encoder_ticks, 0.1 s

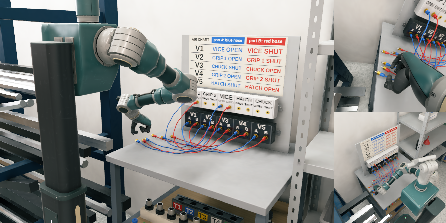R joints 61 6 -107 92 19 -80 131, 466 153 52, 9 27 -96, 94 -34 0, 11, tips 17 29 106, 17 66 108, 6 43 74, -10 41 66, -22 39 59. Torso joints 866. Base. Camera -649 -842 562, 78 57 -26, 59 -80 0
2743,2113,826,3098,2259,1134,3535,11,17,29,106,17,66,108,6,43,74,-10,41,66,-22,39,59,866,0,0,2048

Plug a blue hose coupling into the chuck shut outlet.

2718,2086,817,3041,2244,1156,3543,11,16,29,106,17,66,107,6,43,74,-10,41,66,-22,39,60,866,0,0,2048
